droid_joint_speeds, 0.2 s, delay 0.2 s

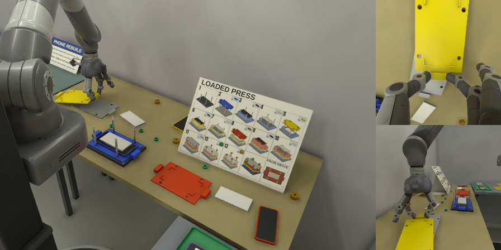R joints -31 57 -5 85 -5 45 2, 610 292 63, 0 0 -100, 98 17 0, 33, tips 0 -29 176, 30 97 176, 0 27 178, -30 103 174. Torso joints 856. Base. Camera -333 -577 794, 75 31 -58, 43 -90 7

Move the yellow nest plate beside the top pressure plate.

[0.02, 0.07, 0.01, -0.02, 0.02, -0.07, 0.00, 0.88, 0.000, 0.000, 0.000, 0.000, 0.000, 0.000, 0.000, 0.000, 0.000, 0.000, 0.000, 0.000, 0.000, 0.000, 0.000, 0.00]
